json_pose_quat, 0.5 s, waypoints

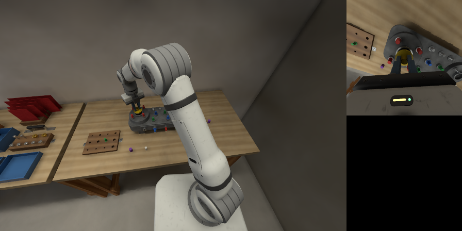R 537 341 180, -1 0 -100, 58 -82 0, 17. Base. Head -3 49. Camera 1 146 725, 65 -3 -76, -5 -100 0
{"arm": {"position": [0.537, 0.341, 0.180], "rotation": [0.001, 0.953, 0.302, -0.003], "gripper": 0.017}, "base": [0.000, 0.000, 0.000], "head": [-0.051, 0.862]}

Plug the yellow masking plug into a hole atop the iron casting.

{"arm": {"position": [0.537, 0.341, 0.157], "gripper": 0.000}}
